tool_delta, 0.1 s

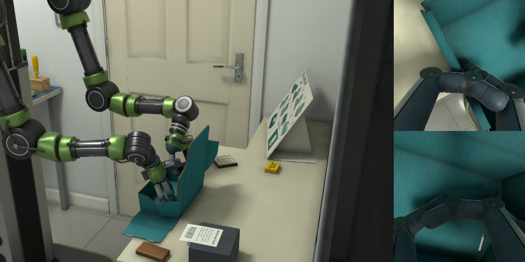R -72 762 1223, 43 89 -13, 0 -15 -99, 11, tips 0 -23 142, 12 -22 98, -12 31 147. L -36 746 1373, 23 93 -30, -79 -1 -61, 0, tips 0 15 146, 12 24 86, -12 -8 147. Base. Camera 1563, 0 39 92, 100 -1 0

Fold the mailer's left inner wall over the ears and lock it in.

R493501512500498500501t500499502i500500500m500499500 L489500520503496501500t500499500i500494516m500506499 B500500500
